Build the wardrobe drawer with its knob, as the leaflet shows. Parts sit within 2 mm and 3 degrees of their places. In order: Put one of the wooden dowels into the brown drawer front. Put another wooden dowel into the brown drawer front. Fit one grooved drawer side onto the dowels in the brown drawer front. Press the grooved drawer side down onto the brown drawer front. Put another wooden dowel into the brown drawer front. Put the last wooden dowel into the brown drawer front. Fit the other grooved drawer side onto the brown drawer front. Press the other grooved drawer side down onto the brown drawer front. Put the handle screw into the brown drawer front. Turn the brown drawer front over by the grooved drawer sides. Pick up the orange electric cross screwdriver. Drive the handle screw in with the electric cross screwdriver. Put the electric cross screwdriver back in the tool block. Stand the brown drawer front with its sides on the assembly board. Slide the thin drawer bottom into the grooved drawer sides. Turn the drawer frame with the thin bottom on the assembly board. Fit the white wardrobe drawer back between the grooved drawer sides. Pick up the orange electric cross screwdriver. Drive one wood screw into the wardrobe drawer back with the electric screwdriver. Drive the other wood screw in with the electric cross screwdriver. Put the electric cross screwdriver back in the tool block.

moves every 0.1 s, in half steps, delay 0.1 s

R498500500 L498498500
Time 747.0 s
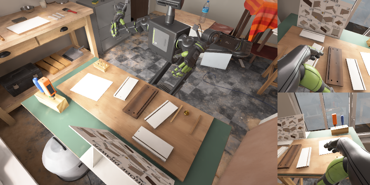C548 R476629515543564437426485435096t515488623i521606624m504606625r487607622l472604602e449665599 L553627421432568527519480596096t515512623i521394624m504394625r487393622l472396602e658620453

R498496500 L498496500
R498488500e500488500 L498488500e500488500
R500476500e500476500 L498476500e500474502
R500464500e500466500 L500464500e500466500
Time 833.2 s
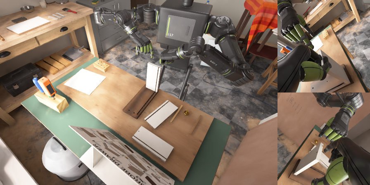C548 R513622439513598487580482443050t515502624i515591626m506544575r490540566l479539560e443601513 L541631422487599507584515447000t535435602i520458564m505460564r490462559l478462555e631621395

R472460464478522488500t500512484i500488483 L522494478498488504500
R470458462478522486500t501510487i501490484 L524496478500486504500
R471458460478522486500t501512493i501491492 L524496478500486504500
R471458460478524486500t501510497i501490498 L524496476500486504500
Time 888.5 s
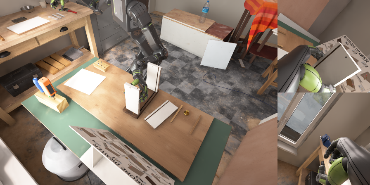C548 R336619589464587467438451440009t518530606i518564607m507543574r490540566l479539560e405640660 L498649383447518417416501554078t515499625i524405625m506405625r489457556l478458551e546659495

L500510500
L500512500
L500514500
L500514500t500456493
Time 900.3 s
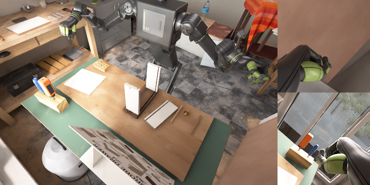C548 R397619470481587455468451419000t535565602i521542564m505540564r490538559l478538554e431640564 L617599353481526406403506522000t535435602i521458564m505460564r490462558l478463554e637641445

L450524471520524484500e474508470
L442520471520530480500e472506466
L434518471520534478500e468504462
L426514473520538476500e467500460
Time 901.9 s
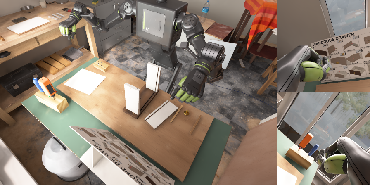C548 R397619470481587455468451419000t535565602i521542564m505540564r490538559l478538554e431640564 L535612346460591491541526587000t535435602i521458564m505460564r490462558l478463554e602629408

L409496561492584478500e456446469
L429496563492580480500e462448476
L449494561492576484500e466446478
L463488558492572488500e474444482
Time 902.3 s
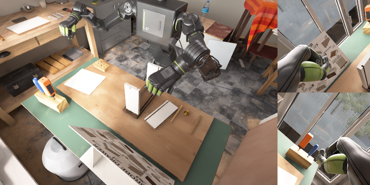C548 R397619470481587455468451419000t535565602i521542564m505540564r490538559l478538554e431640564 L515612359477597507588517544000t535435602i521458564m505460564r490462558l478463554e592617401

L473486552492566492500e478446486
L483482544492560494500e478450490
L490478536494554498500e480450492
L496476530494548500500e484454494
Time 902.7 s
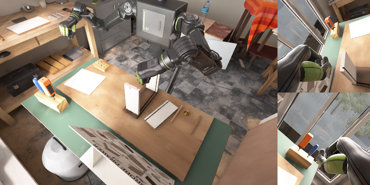C548 R397619470481587455468451419000t535565602i521542564m505540564r490538559l478538554e431640564 L508609371490599509599511488000t535435602i521458564m505460564r490462558l478463554e586603397

L498474524494542502500e484458496
L500476520496536504500e488460496
Re500500498 L502476516498530506500e492466500
L504480510498524506500e492474500
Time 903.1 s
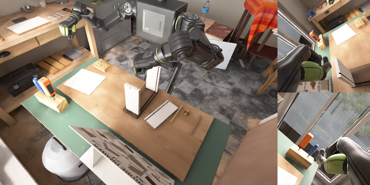C548 R397619470481587455468451419000t535565602i521542564m505540564r490538559l478538554e431640564 L507604375491599508591511461000t535435602i521458564m505460564r490462558l478463554e585596397

L504482508496518504500e494476500
L504486506498514504500e494482500
L504488504500510504500e494488500
hold
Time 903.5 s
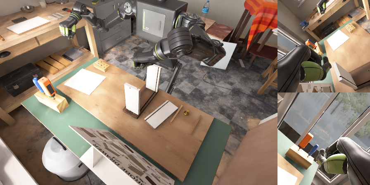C548 R397619470481587454468451419000t535565602i521542564m505540564r490538559l478538554e431640564 L507600377489599508584514448000t535435602i521458564m505460564r490462558l478463554e584591397

hold
hold
hold
hold
L504498504
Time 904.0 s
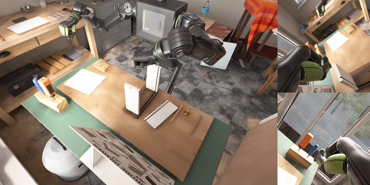C548 R397619470481587455468451419000t535565602i521542564m505540564r490538559l478538554e431640564 L507600377488599508583514446000t535435602i521458564m505460564r490462558l478463554e584590397

hold
L504498502
hold
hold
R510498488502496500500 L502502502
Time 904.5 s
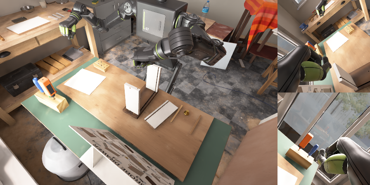C548 R397619470481587455468451419000t535565602i521542564m505540564r490538559l478538554e431640564 L508600377488599508583514446000t535435602i521458564m505460564r490462558l478463554e584590397

R520498472504488502500 L502506502
R533496450504480502500 L502514500498500500500
R545496431506474502500 L502522500
R551496419508470502500 L502526500
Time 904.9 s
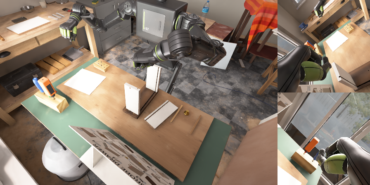C548 R402619462485588455478453415000t535565602i521542564m505540564r490538559l478538554e428638560 L508602377488599507583514446000t535435602i521458564m505460564r490462558l478463554e585591397

R555496415510468502500 L504526500
R557496413510468502500 L504526502
R559496413508468502500 L502526502
R557498413508468502500 L502526502
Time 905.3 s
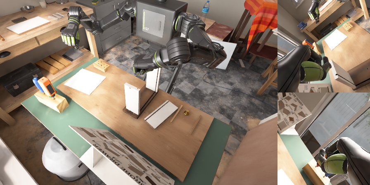C548 R414619443494591460500460408000t535565602i521542564m505540564r490538559l478538554e423634543 L508609377488599507583514446000t535435602i521458564m505460564r490462558l478463554e587595397

R557498415508468504500 L502526502
R559496417508468504500 L502526502
R561496421508468502500 L502526502
R569496431508468502500 L502524504
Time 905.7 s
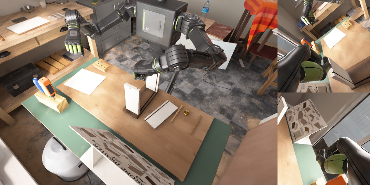C548 R427619424501594466524467409000t535565602i521542564m505540564r490538559l478538554e423630522 L508615377488599507583514446000t535435602i521458564m505460564r490462558l478463554e588598397

R581496441508468502500 L500522504
R589496451508468502500 L500518504
R591498457508468502500 L498516504
R593498459508468502500 L498514506
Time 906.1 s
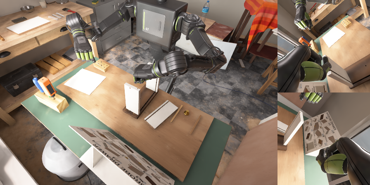C548 R445619411507596474547473416000t535565602i521542564m505540564r490538559l478538554e428624504 L508620377488599507583514446000t535435602i521458564m505460564r490462558l478463554e589601397

R593496457508468502500 L496512506
R593496457510468504500 L496510506e496498498
R593498459508468504500 L496510506
R593498459508468502500 L498510506
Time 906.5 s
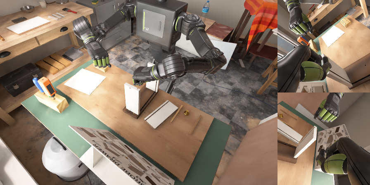C548 R466619401510598483567481429000t535565602i521542564m505540564r490538559l478538554e437618489 L507624377488599507583514446000t535435602i521458564m505460564r490462558l478463554e590602397

R588500461508470502500 L496510506
R576508467506476502500e553460451 L496510506
R558518475504482500500e534466470 L496512506
R536528484502490500500e518480484 L494510506
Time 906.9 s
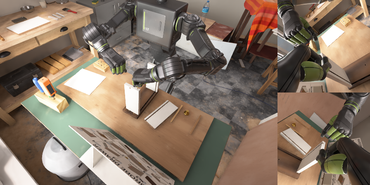C548 R484620393511599491581486443000t535565602i521542564m505540564r490538559l478538554e450610476 L507626378488599507583514446000t535435602i521458564m505460564r490462558l478463554e590603397

R518534492e506498496 L494508508
R508528498e500504500 L496506506
R504518500 L498504504
R502508502
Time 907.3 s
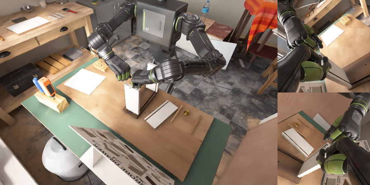C548 R489627390512599493583486446000t535565602i521542564m505540564r490538559l478538554e451608474 L506629378488599507583514446000t535435602i521458564m505460564r490462558l478463554e590604398

hold
hold
hold
hold
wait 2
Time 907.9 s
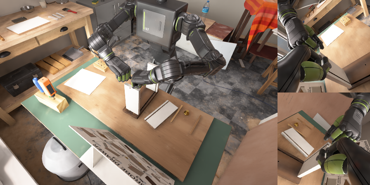C548 R489628390512599492583486446000t535565602i521542564m505540564r490538559l478538554e452609475 L506629378488599507583514446000t535435602i521458564m505460564r490462558l478463554e590604398

R498498506 L498496506
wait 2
R500496504
hold
R500498504e498490498 L500500502
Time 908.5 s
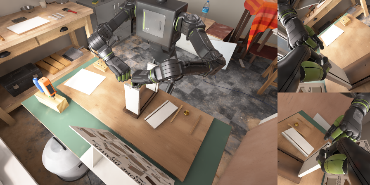C548 R488628391512599492583486445000t535565602i521542564m505540564r490538559l478538554e451609475 L505629379488599507583514446000t535435602i521458564m505460564r490462558l478463554e590604398

R500504504e494488500 L500504504
R498510506500498500500 L500510504500500498500
R500516508498498500500 L500516504
R500520506e496508504 L500520504500502500500
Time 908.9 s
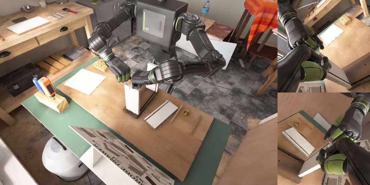C548 R489629391512599493583486446000t535565602i521542564m505540564r490538559l478538554e450608475 L505630379489599508583514446000t535435602i521458564m505460564r490462558l478463554e590605398

R498520506 L500522506
R498518506500498500500 L500520504
R500516504 L500516504
R502514504 L500512502
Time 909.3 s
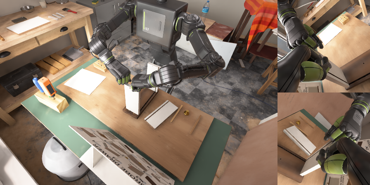C548 R488634391512599492583486447000t535565602i521542564m505540564r490538559l478538554e449610477 L505635379489599508582514445000t535435602i521458564m505460564r490462558l478463554e590607398

R500518504 L502514502
R498522504 L500520502500500498500
R498526502 L500524500
R498530502 L500528500
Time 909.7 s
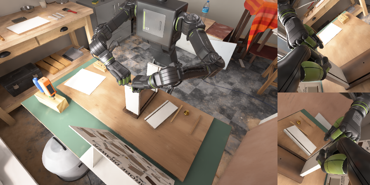C548 R489636391513599490583484447000t535565602i521542564m506540564r490538559l478538554e449612477 L505637379487599507582515445000t535435602i521458564m505460564r490462558l478463554e590609398

R498534502 L500532502
R498534504m500501501 L502532502
R498534504 L502532500m500499501
R498534502 L502532500
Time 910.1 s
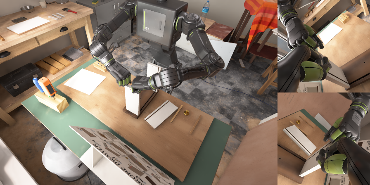C548 R489637391513599489583483447000t535565602i521542564m506540563r490538559l478538554e449613477 L505638379486599507582516445000t535435602i521458564m505460563r490462558l478463554e591609398

hold
hold
R498534502 L502532500m500499502
R498536502 L502534500
R498538504 L502536502
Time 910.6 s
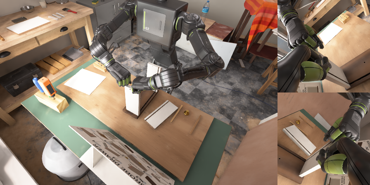C548 R489637391514598489583483447000t535565602i521542564m506540563r490538559l478538554e449613477 L505639379486599507582516445000t535435602i521458564m505460563r490462558l478463554e591610399

R498542504 L502540502
R498544502 L500542500
R498544502m499501502 L500544500
L502544500
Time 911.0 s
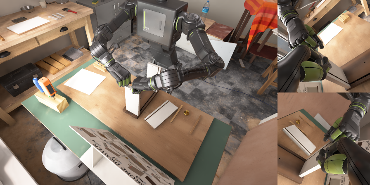C548 R489638391514598488583482447000t535565602i521542564m506540563r490538559l478538554e449614477 L505639379485599507582517445000t535435602i521458564m505460563r490462558l478463554e591610399

R498544502 L502544500m500499502
hold
Lm500499503
hold
Rm500500502
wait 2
L500544500
hold
R498546502 L500546500
R498548502 L500548500
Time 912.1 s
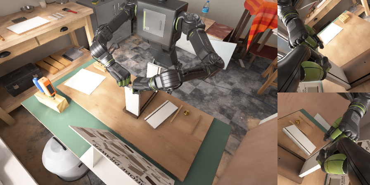C548 R489638391514598488583482447000t535565602i521542564m506540564r490538559l478538554e449614477 L505639379484598507582517446000t535435602i521458564m506460564r490462558l478463554e591610399

R498548502 L500548500
R498550502 L500548500
hold
L500548500
Rm499501501
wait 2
R498550502
Rm500501502 L500550500
hold
R498552502
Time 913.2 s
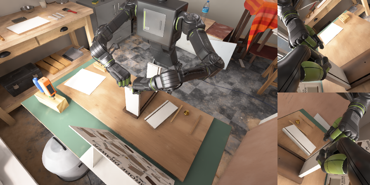C548 R489638391514598487583481447000t535565602i521542564m505540564r490538559l478538554e449614477 L505640379484598507582518446000t535435602i521458564m506460564r490462558l478463554e591611399

L500550500
hold
hold
Lm499499503
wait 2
R498544502 L500544500
R498536502 L500536500m500499503
R498522502 L500520500
R498504504 L502502502
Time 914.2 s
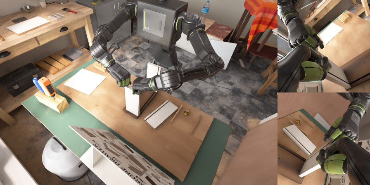C548 R488638391514598488583482447000t535565602i521542564m505541564r490538559l478538554e449614477 L505640379484599507582517446000t535435602i521458564m505460564r490462558l478463554e591611399

R494480508 L506480500e498478496
R490458512 L510458498m501500500
R488450516m500499499 L514448498m501500498
R490462518 L514458502m500501498
